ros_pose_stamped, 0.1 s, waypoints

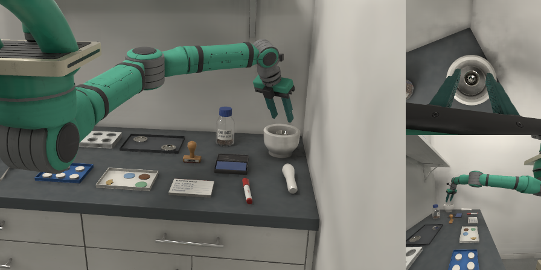R 803 -500 146, 40 -27 -87, -56 -83 0, 54. Camera -668 -412 644, 92 12 -37, 13 -99 0
pose: {position: {x: 0.8028, y: -0.5004, z: 0.1463}, orientation: {x: 0.926, y: -0.282, z: 0.240, w: 0.075}}
gripper: {position: 0.0536}

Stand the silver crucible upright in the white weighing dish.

pose: {position: {x: 0.7726, y: -0.4789, z: 0.1880}, orientation: {x: 0.927, y: -0.280, z: 0.239, w: 0.073}}
gripper: {position: 0.0881}
